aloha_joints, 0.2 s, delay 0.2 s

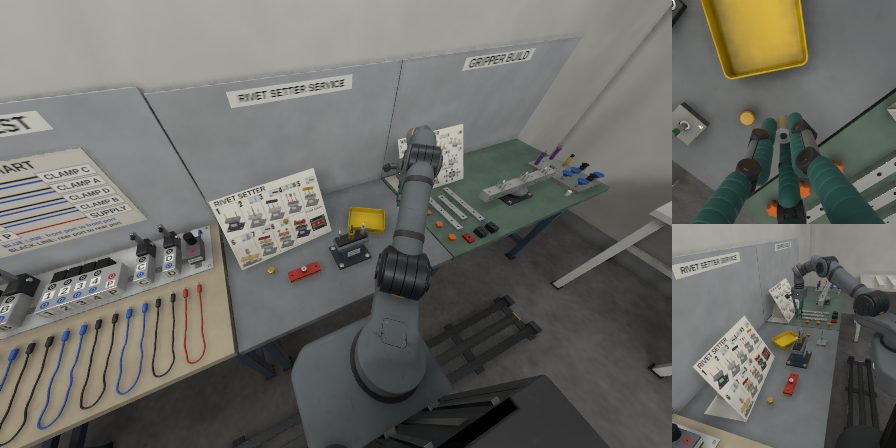R joints 39 1 59 52 -23 82 26, 564 -412 139, 0 1 -100, 100 1 0, 16. Torso joints 791. Camera 11 137 822, 60 -26 -75, -40 -92 0
[0.679, 0.010, 1.037, 0.899, -0.406, 1.433, 0.457, 0.12, 0.791]

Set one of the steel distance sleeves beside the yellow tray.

[0.669, 0.033, 1.195, 0.891, -0.336, 1.232, 0.516, 0.07, 0.791]
